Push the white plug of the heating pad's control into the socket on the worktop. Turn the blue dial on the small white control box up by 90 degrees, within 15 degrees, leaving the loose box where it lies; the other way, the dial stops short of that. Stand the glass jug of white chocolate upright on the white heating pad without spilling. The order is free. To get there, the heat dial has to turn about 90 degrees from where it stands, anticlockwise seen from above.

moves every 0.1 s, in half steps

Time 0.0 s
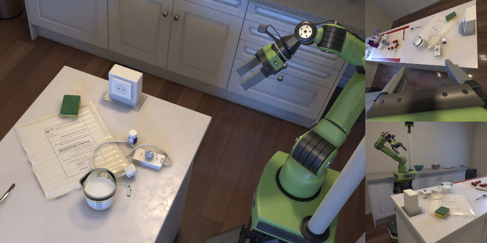C549 R568741502429567478503534594094e668720508

R501498498500500500460
R492480497517494500460
R482454494543484502460
R471438489560476502500
R466438485565472503500
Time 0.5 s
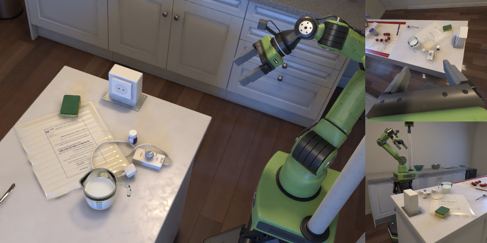C549 R564731501430571491490502599077e664710500

R460444483563470499468
R455452484564470495500
R449462482562468491500
R442472477558464488500
R438484476556462484500
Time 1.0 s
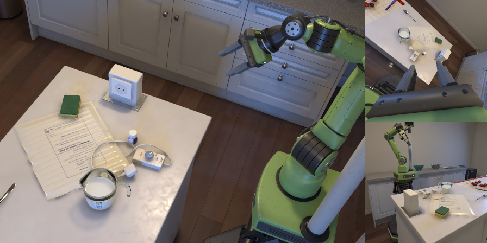C549 R550721496434574511459452578052e651693483

R434496478556462482500
R431508479551460478500
R428520479549458474500
R427532484546456472500
R427544488541456471500
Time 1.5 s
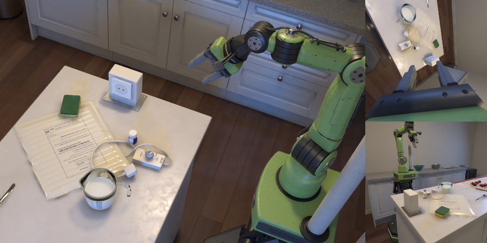C549 R531727490445580524425440528052e628685466

R427556491537454470500
R429568495534452468500
R436578500529452467500
R440588503525452466500
R448594506518454469500
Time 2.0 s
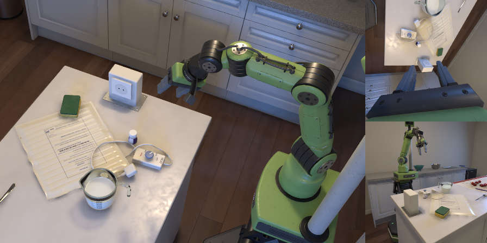C549 R512747489460588527409466476052e599689449

R457600511513454470500
R463602513510456470500
R470604513507456470500
R477604511505458474500
R484606511501458476500
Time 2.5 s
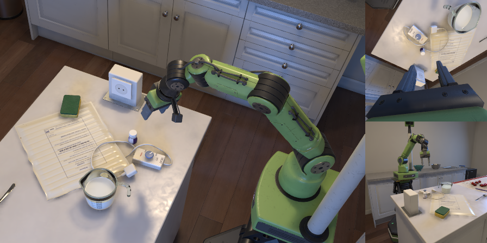C549 R503776491476595521421494438052e575703452

R489606512498458476500
R495606514495460476500
R502606511492460477500e441570539
R508602509488460479500e449570542
R514598508487460480500e457570548
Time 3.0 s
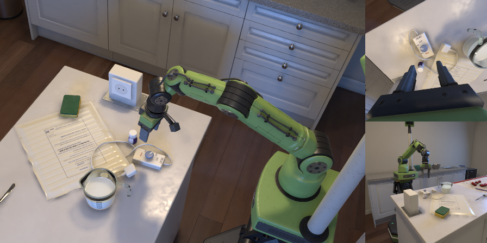C549 R502805494491599509450503413052e559720461

R518596509486460482500
R518590506488468486500
R510576503492480491500
R506552502
R504520501498498499500
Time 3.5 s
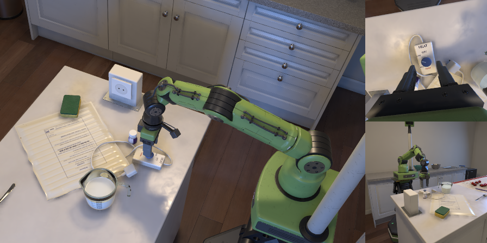C549 R505825495501600500469500405052e552735470

R504500501
hold
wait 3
R504496501
R506494502
hold
